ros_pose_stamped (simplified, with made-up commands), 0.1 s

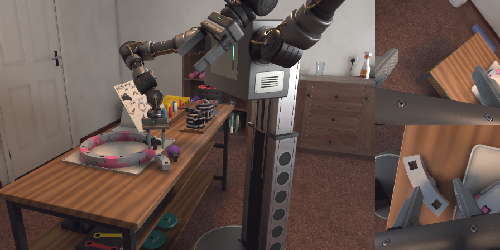R 374 -128 100, 11 38 -92, 96 -27 1, 46. L 419 376 522, 73 -16 -66, -3 -98 21, 110. Base. Camera 698 1062 597, -35 -88 -31, -93 37 0
right_pose: {position: {x: 0.3744, y: -0.1277, z: 0.0996}, orientation: {x: -0.779, y: -0.594, z: -0.161, w: 0.119}}
right_gripper: {position: 0.0460}
left_pose: {position: {x: 0.4195, y: 0.3762, z: 0.5215}, orientation: {x: 0.911, y: 0.028, z: 0.397, w: 0.102}}
left_gripper: {position: 0.1100}
base: {forward: 0.0000, left: 0.0000, turn_left: 0.000}

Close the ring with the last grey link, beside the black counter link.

right_pose: {position: {x: 0.3529, y: -0.1146, z: 0.0996}, orientation: {x: -0.693, y: -0.694, z: -0.137, w: 0.138}}
left_pose: {position: {x: 0.4196, y: 0.3763, z: 0.5215}, orientation: {x: 0.911, y: 0.028, z: 0.397, w: 0.102}}
base: {forward: 0.0002, left: 0.0000, turn_left: 0.000}
